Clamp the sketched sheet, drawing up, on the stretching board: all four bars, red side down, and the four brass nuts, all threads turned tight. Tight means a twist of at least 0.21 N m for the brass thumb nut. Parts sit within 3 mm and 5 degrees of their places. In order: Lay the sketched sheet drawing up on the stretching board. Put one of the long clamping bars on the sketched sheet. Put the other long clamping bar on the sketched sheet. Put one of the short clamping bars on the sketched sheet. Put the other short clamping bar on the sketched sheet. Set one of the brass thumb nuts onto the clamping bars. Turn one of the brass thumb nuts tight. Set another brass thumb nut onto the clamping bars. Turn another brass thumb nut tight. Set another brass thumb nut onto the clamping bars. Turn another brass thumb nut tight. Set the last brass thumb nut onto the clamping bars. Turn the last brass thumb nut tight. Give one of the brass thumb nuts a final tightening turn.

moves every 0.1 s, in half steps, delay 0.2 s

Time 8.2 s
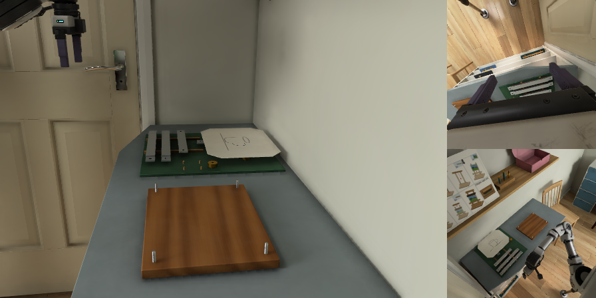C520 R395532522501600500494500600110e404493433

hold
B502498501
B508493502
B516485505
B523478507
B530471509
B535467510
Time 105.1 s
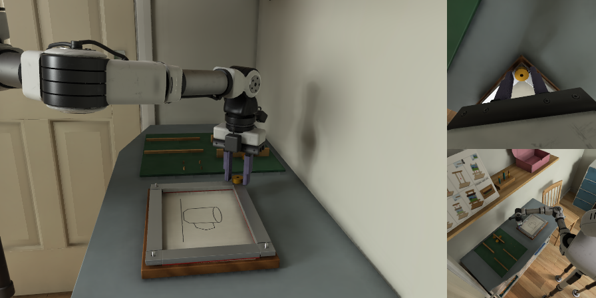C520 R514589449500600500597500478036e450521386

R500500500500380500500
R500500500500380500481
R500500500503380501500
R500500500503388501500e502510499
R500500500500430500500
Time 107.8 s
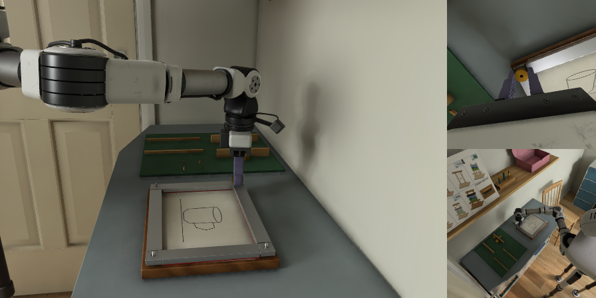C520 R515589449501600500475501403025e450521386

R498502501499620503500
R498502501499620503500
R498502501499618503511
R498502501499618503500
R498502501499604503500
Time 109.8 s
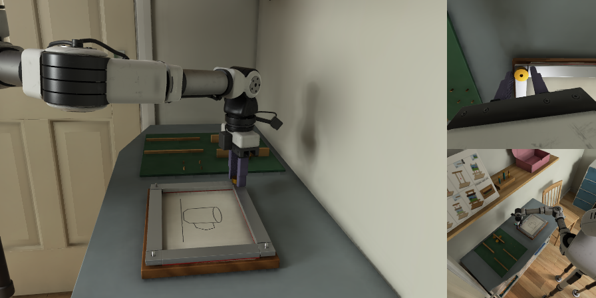C520 R514589449500600500556500417036e450521386

R500500500500386500500
R500500500500386500500
R500500500503384501481
R500500500503384501500
R500500500502394499500
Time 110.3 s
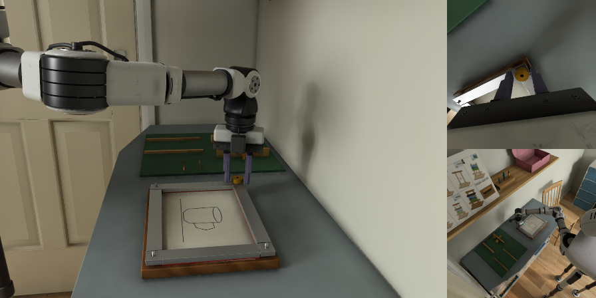C520 R514589449500600499599500510036e450522386

R500500500500434500500
R500500500500476500500
R499500498
hold
hold
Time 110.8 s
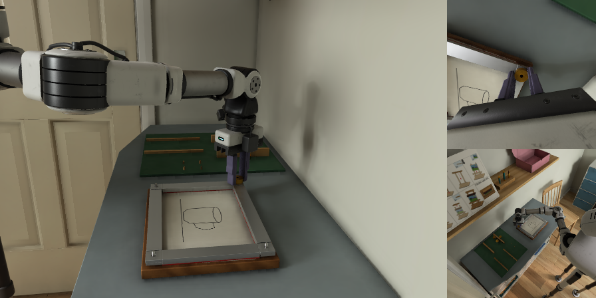C520 R514589449500600500575500567025e450522386

hold
R499500498500528500500
R499500498498556501500
R499500498498566501500e500504500
R499500498498566501500
R499500498498564501500
R499500498498560501500
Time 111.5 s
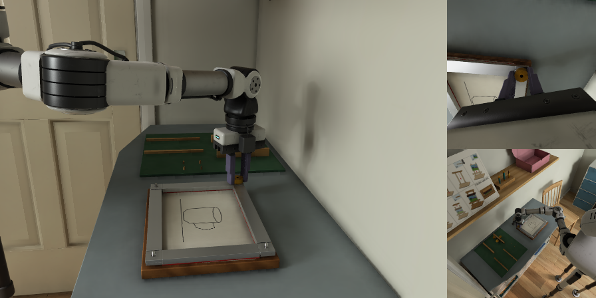C520 R514589449500600500594500534025e450522386

R499500498498558501500
R499500498498558501500
R499500498498556501500
R499500498498556501500
R499500498498558501500
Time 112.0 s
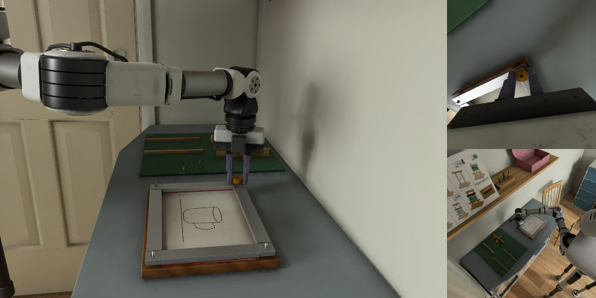C520 R515589449500600501598500479025e450522386

R499500498498558501500
R499500498497556503500
R497500499497556503500
R497500499498558501500e499506498
R497500499498558501500
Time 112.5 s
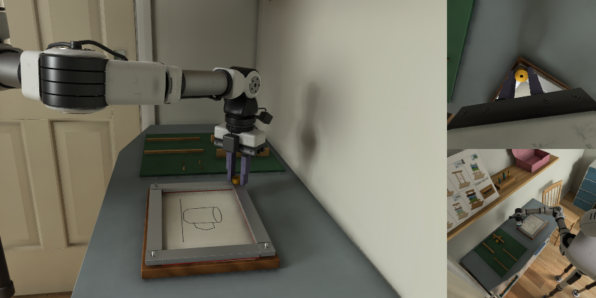C520 R515589449500600500575500433025e450521386

R497500499498558501500
R497500499498558501500
R497500499498558501500
R497500499498558501500
R497500499498558501500
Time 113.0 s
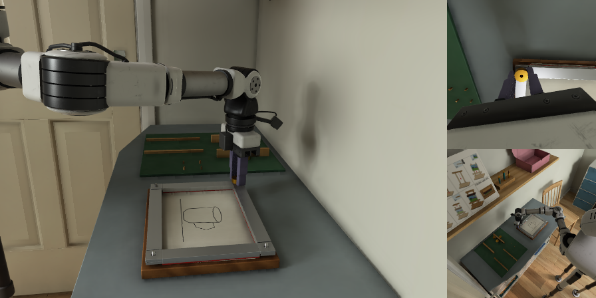C520 R515589449500600500530500405025e450522386

R497500499498554501500
R497500499498542501500
R497500499499530503500
R500500500500492500500
hold
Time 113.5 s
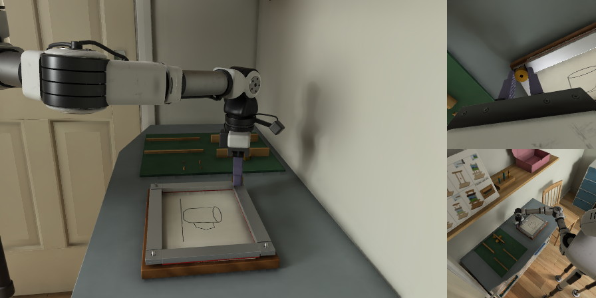C520 R515589449500600500487500401025e450521386

hold
hold
hold
R500500500500512500500
R500500500500524500500
